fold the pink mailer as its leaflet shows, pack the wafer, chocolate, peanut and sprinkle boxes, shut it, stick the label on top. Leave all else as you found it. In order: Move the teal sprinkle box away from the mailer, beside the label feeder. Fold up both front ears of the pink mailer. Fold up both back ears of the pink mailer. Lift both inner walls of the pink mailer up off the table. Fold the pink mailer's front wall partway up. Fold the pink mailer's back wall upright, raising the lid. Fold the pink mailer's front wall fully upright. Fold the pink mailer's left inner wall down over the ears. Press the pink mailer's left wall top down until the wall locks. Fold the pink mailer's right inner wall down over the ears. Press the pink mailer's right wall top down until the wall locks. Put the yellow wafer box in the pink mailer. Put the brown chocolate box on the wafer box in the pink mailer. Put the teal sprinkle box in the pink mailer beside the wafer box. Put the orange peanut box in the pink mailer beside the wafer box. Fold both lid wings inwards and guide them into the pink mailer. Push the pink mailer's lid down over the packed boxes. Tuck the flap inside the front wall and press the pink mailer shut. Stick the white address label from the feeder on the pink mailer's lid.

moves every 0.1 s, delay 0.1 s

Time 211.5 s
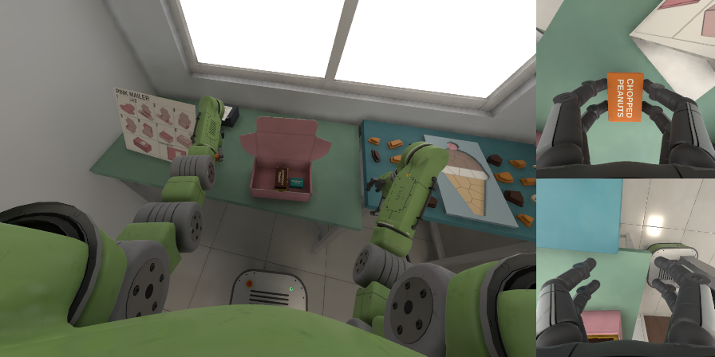C558 R599656328500600500492500400081t519451647i518548647m482549647r482451647e563612262 L432669390480597490452499588042t519528647i518470647m482470646r482529646e449603319 E506558

L521477476499503499500
L528483468500507499500
L533485464500510499500
L536489464499512499500
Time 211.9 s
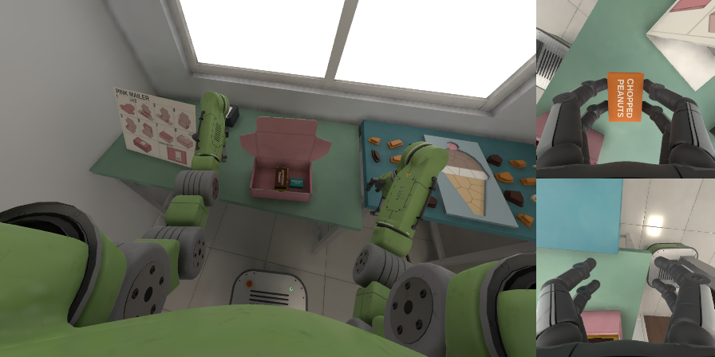C558 R599656328500600500492500400081t519451647i518548647m482549647r482451647e563612262 L442660380481598492459499591042t519528647i518470646m482470646r482529646e453607310 E506558

L537492466499512499500
L539495469499512500500
L541497473499512500500
L544499479499512500500
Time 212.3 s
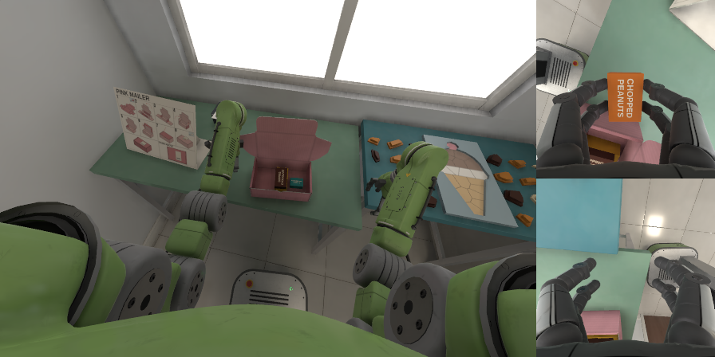C558 R599656328500600500492500400081t519451647i518548647m482549647r482451647e563612263 L459657367480598496476499597042t519528647i518470646m482470646r482529646e459611296 E506558

L546500485499512500500
L548501492499512500500
L549502497500512500500
L550502500500512501500
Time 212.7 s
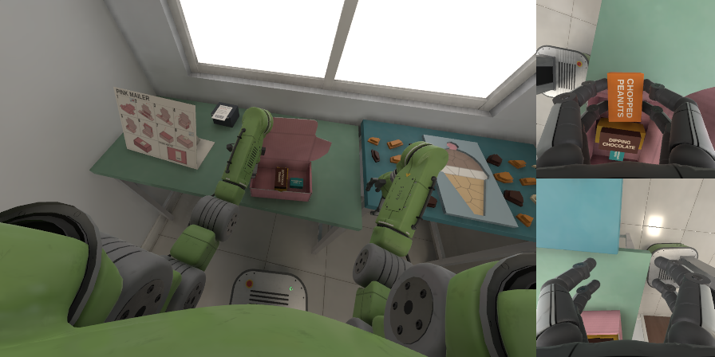C558 R599656328500600500492500400081t519451647i518548647m482549647r482451647e563612263 L480657362479598499495500600042t519528647i518470646m482470646r482529646e466612292 E506558

L546501500500511501500
L528500499500507500500
hold
L499499499
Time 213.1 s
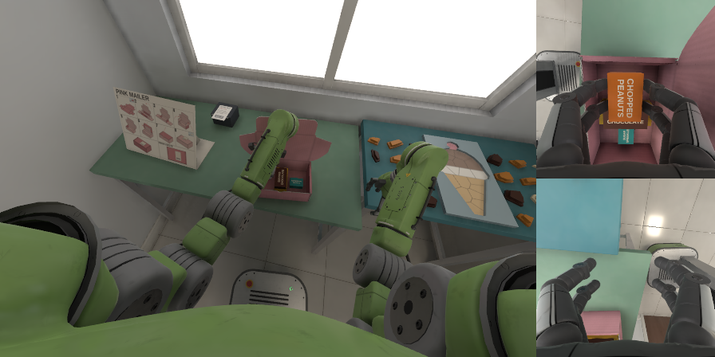C558 R599657328500600500492500400081t519451647i518548647m482549647r482451647e562612262 L495658363477597502508500600042t519528647i518470646m482470646r482529646e474610294 E506558

hold
R499499499
hold
hold
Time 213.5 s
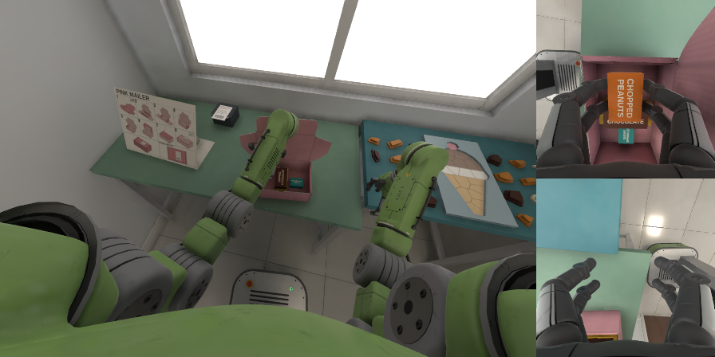C558 R600656328500600500492500400081t519451647i518548647m482549647r482451647e563612263 L495658363478597502508500600042t519528647i518470646m482470646r482529646e475610294 E506558

hold
hold
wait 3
R498498499
hold
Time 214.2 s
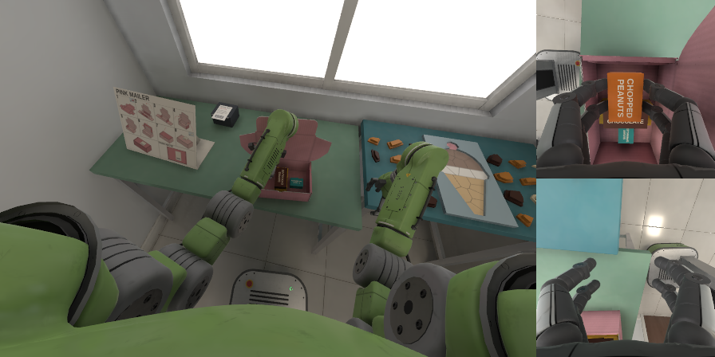C558 R599656328500600500492500400081t519451647i518548647m482549647r482451647e563612262 L495658363478597502508500600042t519528647i518470646m482470646r482529646e475610294 E506558

R499499498
hold
hold
L499512501500501500500
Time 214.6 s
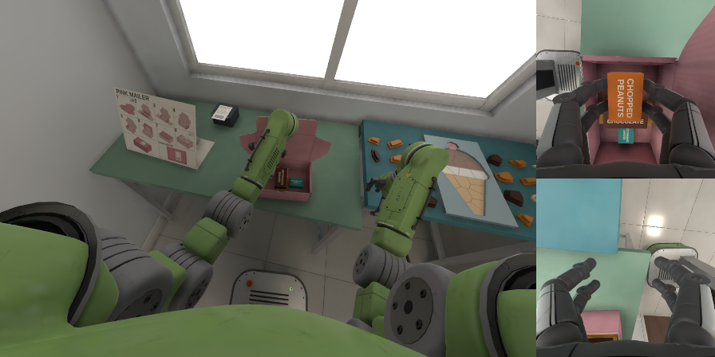C558 R599656328500600500492500400081t519451647i518548647m482549647r482451647e562612262 L495658363478597502508500600042t519528647i518470646m482470646r482529646e475610294 E506558

L499525502
L499533502
L499534501
L499531500
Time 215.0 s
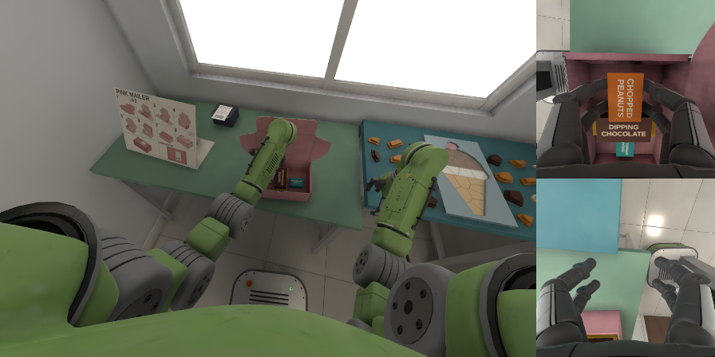C558 R599656328500600500492500400081t519451647i518548647m482549647r482451647e562612262 L495669364477597501508501600042t519528647i518470646m482470646r482529646e475615294 E506558

R499499499 L499527499
L499521499
L499515498
L499507499
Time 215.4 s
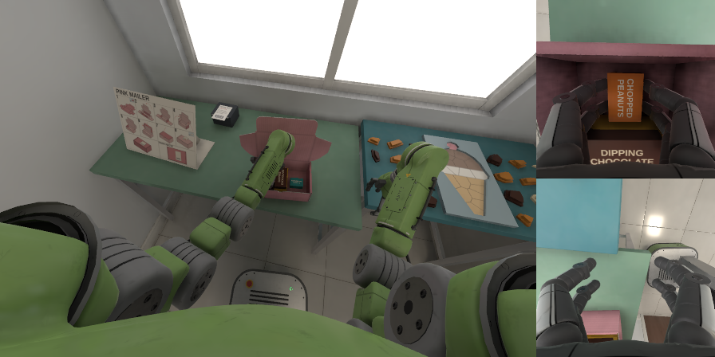C558 R599656328500600500492500400081t519451647i518548647m482549647r482451647e562612262 L495680364477597501508500600042t519528647i518470646m482470646r482529646e475619294 E506558

L499502499
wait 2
Lt500495499i500507499m500506499r500494499
Lt500499500i500500501m500501500r500499500
Lt500501500i500499500m500499500r500501500
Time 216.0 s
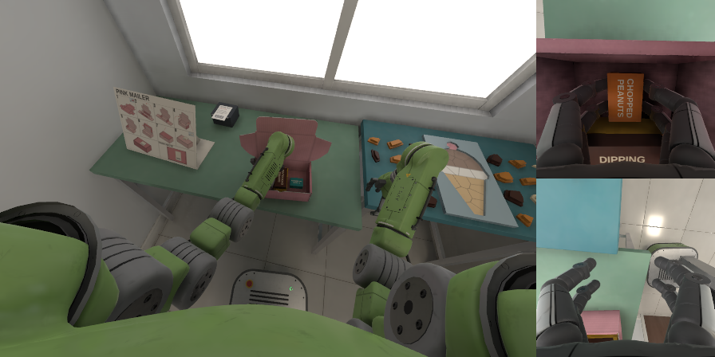C558 R599656328500600500492500400081t519451647i518548647m482549647r482451647e562612262 L495682364478597502508500600043t519528647i518470646m482470646r482529646e474620294 E506558

Lt500502500i500499500m500499500r500502500
Lt500502500i500499499m500498500r500502500
Lt500503500i500498500m500498500r500503500
Lt500509500i500492500m500491500r500510500
Li500492500m500489500r500512500
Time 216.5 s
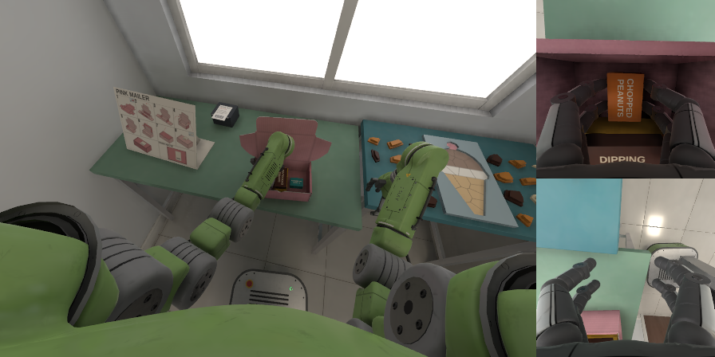C558 R599656328500600500492500400081t519451647i518548647m482549647r482451647e562612262 L495682364478597502508500600049t519532647i518467647m482467646r482532646e474620294 E506558

Li500494500m500488500r500512500
Li500498500m500491500r500509500
hold
Lr500503500
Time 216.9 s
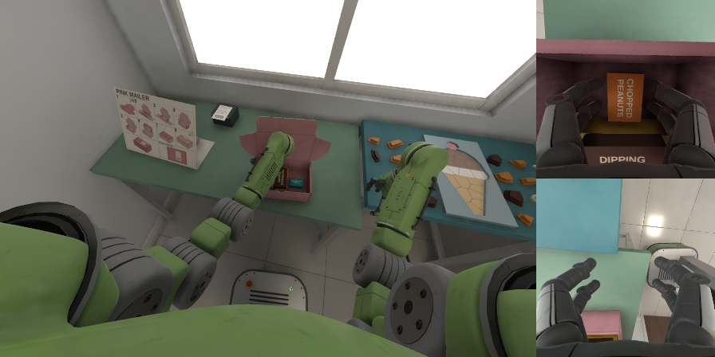C558 R599656328500600500492500400081t519451647i518548647m482549647r482451647e562612262 L495682364478597502508500600063t519540647i518460647m482455646r482544646e474620294 E506558

Lm500502500r500501500
Lm500504500r500499500
L499495499m500505501
L499487498m500505501r500497501
L499475498m500503500r500496500
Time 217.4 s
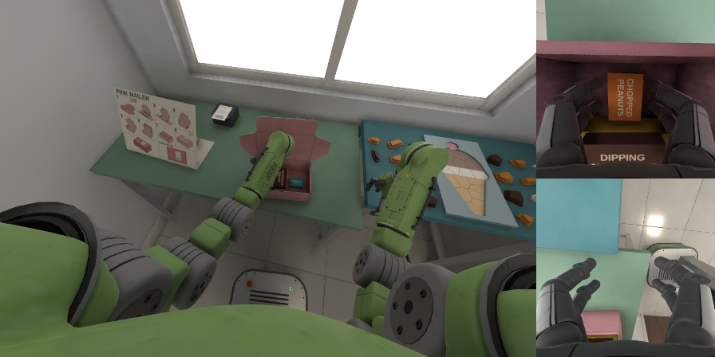C558 R599656328500600500492500400081t519451647i518548647m482549647r482451647e562612262 L495680364478597502509500600063t519540647i518460647m482457647r482544646e474620294 E506558

L499464497
L499456497
L499455496
L499465497
